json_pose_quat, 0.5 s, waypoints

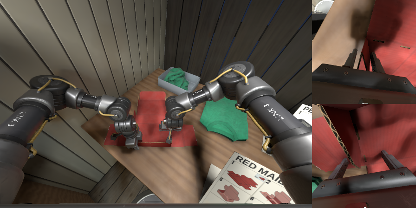R 501 -83 17, 32 0 -95, 1 100 0, 99. L 403 103 28, 0 -14 -99, 100 -1 0, 41. Base. Head 0 48. Camera 126 0 663, 68 0 -74, 0 -100 0
{"right": {"position": [0.501, -0.083, 0.017], "rotation": [0.161, 0.003, 0.987, -0.001], "gripper": 0.099}, "left": {"position": [0.403, 0.103, 0.028], "rotation": [0.051, 0.710, 0.700, -0.049], "gripper": 0.041}, "base": [0.000, 0.000, 0.000], "head": [0.000, 0.831]}

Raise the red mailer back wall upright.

{"right": {"position": [0.501, -0.084, 0.007], "rotation": [0.157, 0.003, 0.988, -0.010], "gripper": 0.100}, "left": {"position": [0.435, 0.123, 0.108], "rotation": [0.044, 0.753, 0.656, -0.035]}}
